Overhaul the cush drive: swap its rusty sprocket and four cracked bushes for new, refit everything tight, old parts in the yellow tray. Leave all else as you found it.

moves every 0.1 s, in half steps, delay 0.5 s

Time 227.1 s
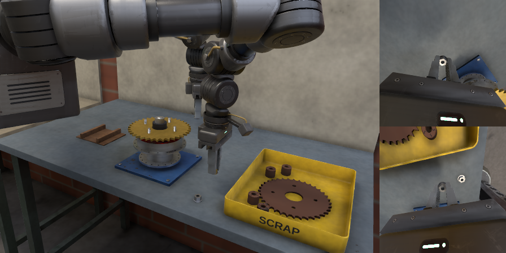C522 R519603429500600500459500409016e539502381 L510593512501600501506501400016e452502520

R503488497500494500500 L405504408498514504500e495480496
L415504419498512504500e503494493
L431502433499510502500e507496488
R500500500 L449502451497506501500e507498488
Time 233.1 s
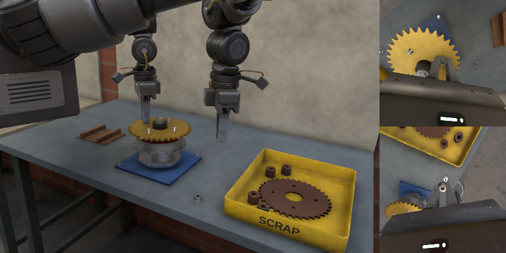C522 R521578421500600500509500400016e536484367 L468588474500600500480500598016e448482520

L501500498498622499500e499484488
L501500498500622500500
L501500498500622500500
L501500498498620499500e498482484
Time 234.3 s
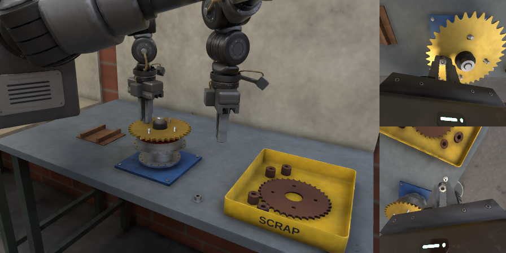C522 R521578421500600500509500400016e536484367 L469588474500600500567500426016e447472511

L497500501500406500500e500508511
L498500499500384500500
L500500500500380500500
L500500500500380500500
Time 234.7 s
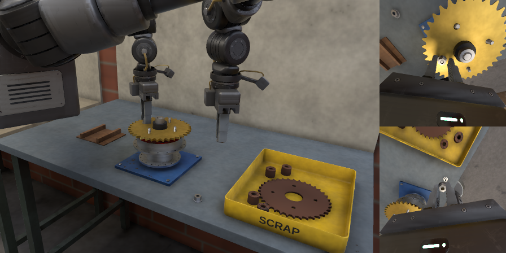C522 R521578421500600500509500400016e536484367 L469588474500600500539500408026e447471509

L500500500500380500500e500510511
L500500500500380500500
L500500500500378500500
L500500500500378500500
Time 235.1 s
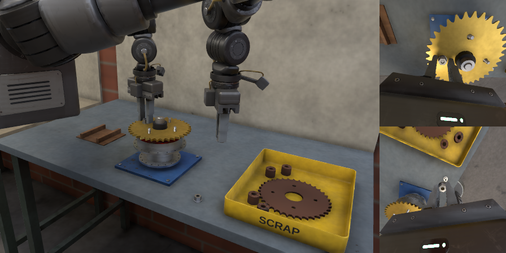C522 R521578421500600500509500400016e536484367 L468588474500600500582500442026e448473511

L499500502500380500500e500514511
L498500499500380500500
L498498499502380501500
L500498500500380500500
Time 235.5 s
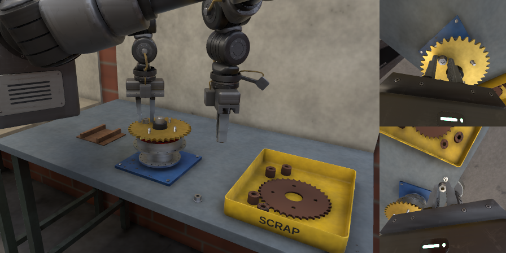C522 R521578421500600500509500400016e536484367 L469588474500600500597500525026e448476514

L500500500500378500500e500512509
L500502500500378500500
L500500500502380501500
L500500500500380500500
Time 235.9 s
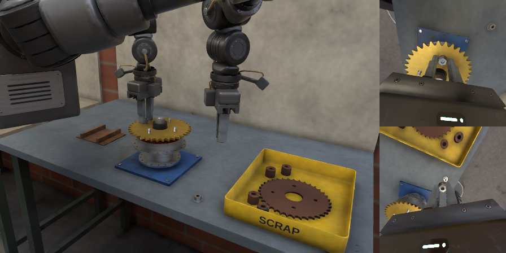C522 R521578421500600500509500400016e536484367 L468588474500600500543500590026e447479518

L500500500500378500500e500514509
L499500502500378500500
L500500500500380500500
L498500499500380500500
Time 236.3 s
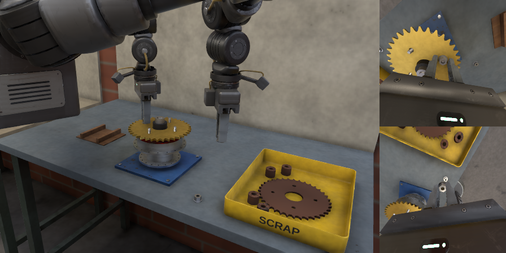C522 R521578421500600500509500400016e536484367 L468588474500600500458500591026e448482520

L498500499499380502500e500512504
L500500500499380502500
L500500500502386501474
L500500500500426500500
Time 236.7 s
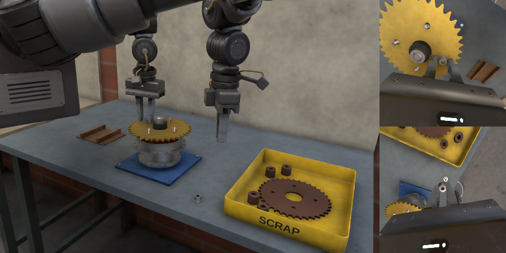C522 R521578421500600500509500400016e536484367 L469588474500600500403500526026e448486522

L500500500500472500500
hold
hold
hold
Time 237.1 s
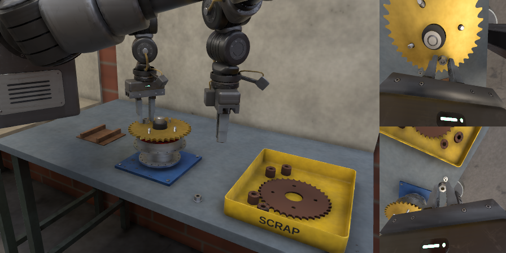C522 R521578421500600500509500400016e536484367 L469588474500600499418499443026e448489524

L500500500500548500500
L500500500500598500500e500482489
L500500500500620500500
L500500500500620500500
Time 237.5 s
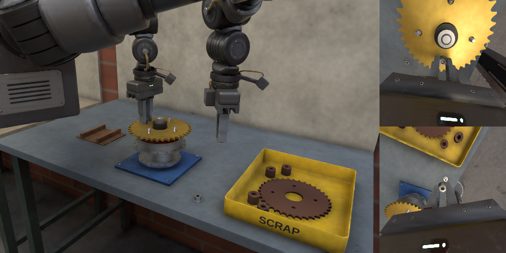C522 R521578421500600500509500400016e536484367 L469588474500600500440500420016e448491524

L500500500500620500500
L500500500500622500500e501480487
L502500501500622500500
L502500501500620500500
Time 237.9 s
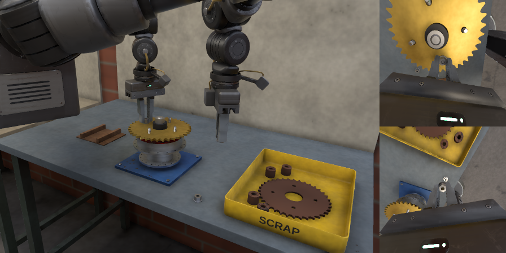C522 R521578421500600500509500400016e536484367 L468588474500600500412500453016e448489524

L502500501498620499500
L502500501498622499500e499480488
L503500499500620500500
L503500499500620500500
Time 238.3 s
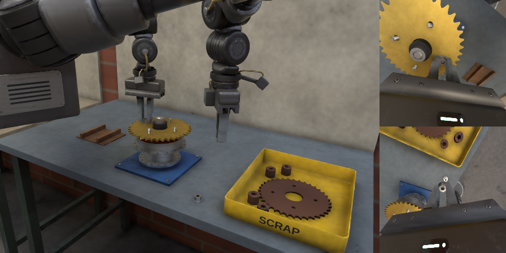C522 R521578421500600500509500400016e536484367 L468588474500600500407500538016e448486522

L503500499498620499500
L503500499498620499500e499482488
L503500499498622499500
L501500498498622499500
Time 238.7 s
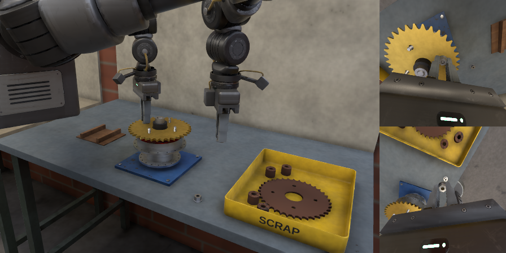C522 R521578421500600500509500400016e536484367 L468588474499600500469500595016e448483520

L501500498498620499500
L501500498498620499500e499482487
L501500498498622499500
L501500498498622499500
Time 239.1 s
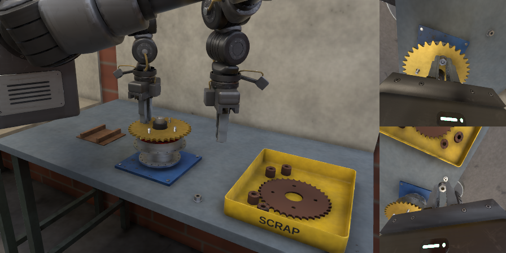C522 R521578421500600500509500400016e536484367 L468588474499600500553500585016e448479517

L501500498500620500500
L501500498500620500500e500484485
L501500498500620500500
L501500498500612500510e499484482
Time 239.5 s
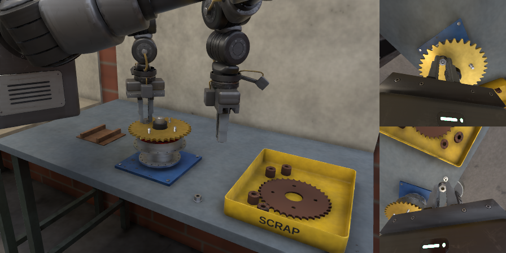C522 R521578421500600500509500400016e536484367 L468588474500600500599500515016e448476515

L501500498500574500500
hold
L500500500500504500500
L497500501500492500500
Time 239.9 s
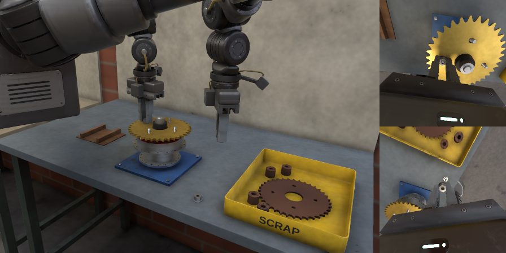C522 R521578421500600500509500400016e536484367 L469588474500600500575500434016e448473512

L497500501500452500500
L500498500500408500500
L500500500500384500500e501510513
L500500500500378500500
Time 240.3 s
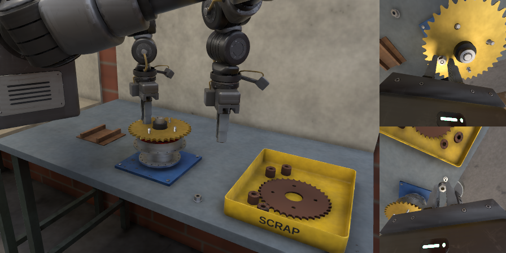C522 R521578421500600500509500400016e536484367 L469588474500600500540500408026e448471509

L500500500500380500500
L500500500500380500500
L500500500500380500500e500514515
L500500500500380500500
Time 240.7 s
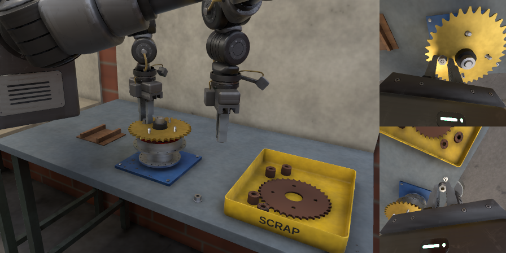C522 R521578421500600500509500400016e536484367 L469588474500600500575500434026e448472511

L500500500500378500500
L500500500500378500500e500514511
L500500500500380500500
L499498502502380501500
